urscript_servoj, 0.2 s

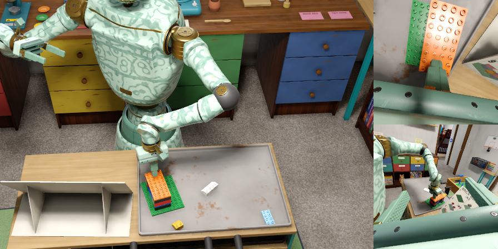R joints 56 42 -18 117 -78 80 -79, 416 -114 475, -7 99 -11, 91 11 39, 110. L joints 99 59 -117 118 89 -83 -43, 435 301 100, 13 14 -98, 73 -68 0, 0. Torso joints 282. Base. Camera 1379 903 1490, -63 -31 -71, -47 88 2
servoj([0.9818, 0.7325, -0.3134, 2.0380, -1.3634, 1.3919, -1.3852]) # right
rq_move(0) # right
servoj([1.7216, 1.0255, -2.0362, 2.0568, 1.5475, -1.4484, -0.7452]) # left
rq_move(255) # left
set_torso([0.282])
set_base([0.000, 0.000, 0.0000])

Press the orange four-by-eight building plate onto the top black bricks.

servoj([0.9859, 0.7289, -0.3196, 2.0297, -1.3661, 1.3936, -1.3887]) # right
servoj([1.6921, 1.0138, -2.0362, 2.0272, 1.5242, -1.4185, -0.7620]) # left
set_base([0.000, 0.000, 0.0004])
